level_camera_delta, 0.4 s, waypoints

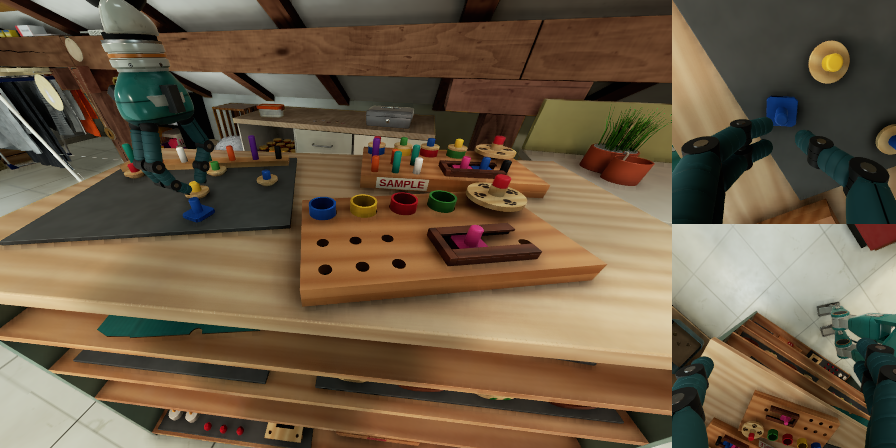R 386 -97 -123, 0 100 0, -85 0 -53, 126, tips 0 -75 146, 12 74 147, -12 74 147. L -238 161 347, 1 100 0, 41 0 91, 19, tips 0 19 146, 12 -18 147, -12 -18 147. Base. Head 46 36. Camera 238, 0 59 81, 100 0 0

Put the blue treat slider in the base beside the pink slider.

R500500500 L494508501500500500501t500500500i500500500m500500500 B500500500 E500500
